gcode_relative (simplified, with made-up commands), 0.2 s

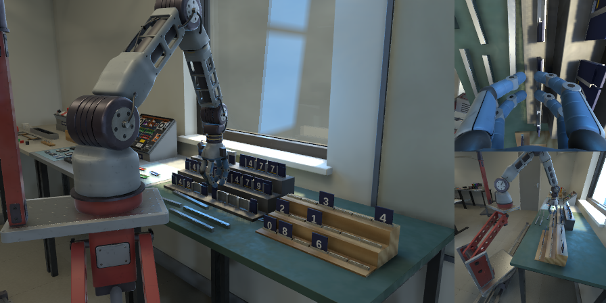R 587 -374 94, 1 -1 -100, 44 -90 1, 12, tips 18 -14 146, 18 14 147, -18 14 147, -18 -15 147. Base. Camera -746 -1 516, 93 -29 -22, -30 -95 0

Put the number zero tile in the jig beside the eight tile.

G91 G1 X-43.1 Y-14.6 Z-1.4 A0.0 B0.1 C-0.3 S12.7
